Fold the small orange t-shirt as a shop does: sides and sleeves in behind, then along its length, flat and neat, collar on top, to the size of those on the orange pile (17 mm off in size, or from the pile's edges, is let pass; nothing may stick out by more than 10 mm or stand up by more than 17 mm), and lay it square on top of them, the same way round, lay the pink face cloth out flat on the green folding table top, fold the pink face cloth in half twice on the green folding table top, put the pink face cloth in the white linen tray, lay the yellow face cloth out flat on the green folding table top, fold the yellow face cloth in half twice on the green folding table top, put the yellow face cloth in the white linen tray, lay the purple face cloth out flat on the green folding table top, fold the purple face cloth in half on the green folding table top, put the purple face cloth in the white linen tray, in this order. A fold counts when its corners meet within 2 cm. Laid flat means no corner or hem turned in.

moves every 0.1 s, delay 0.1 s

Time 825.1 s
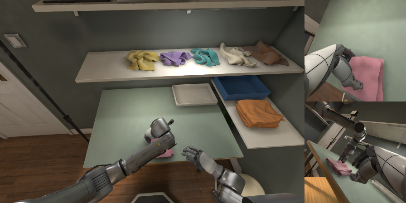C550 R546687310444567549450426544027t515529634i525572635m506572635r488572631e623620219 L506697334528593475570462439085t510500634i525398635m506397636r488398631e446641268

hold
Lt500499500i499502500
L497500501500500499500t501495500i499505500m500503499r500504500
L495500503499500498500t501494500i500506500m500504499r500505500
L494500504498500497500t501494500i500506500m500505500r500505500
L494500504498500497500t501494500i500506500m500505500r500505500
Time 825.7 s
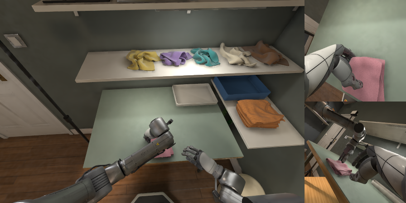C550 R546687310444567549450426544027t515529634i525572635m506572635r488572631e623620219 L505697335530592474569461439078t511496634i525402635m506400635r488401631e445641268

L494500503498500497500t501495500i500506500m501505500r500505500
L495500503497500497500t501495500i500506500m501505500r500505500
L495501503497500497500t501495500i500506500m500505500r500505500
L495501503498500497500t501495500i500505500m500505500r500505500
L495501503498500497500t501496500i500505500m500505500r500505500e493497506
